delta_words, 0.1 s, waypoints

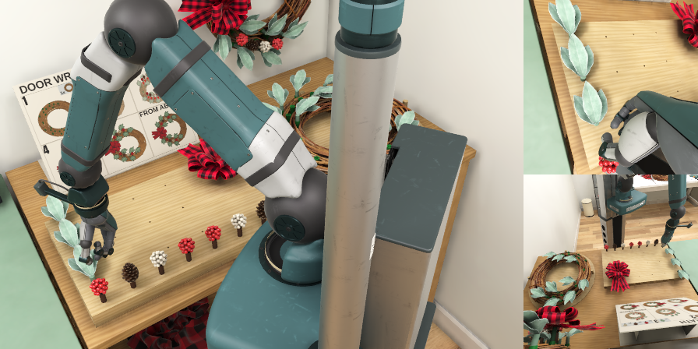R -377 869 774, -26 80 -54, 35 60 72, 0, tips 18 42 113, 17 67 107, 6 43 74. Base. Camera 940, -2 64 77, 100 3 0

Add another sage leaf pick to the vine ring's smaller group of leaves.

R right 0 tipaway 0 open 3t499495509i500500500m500500500 B500500500
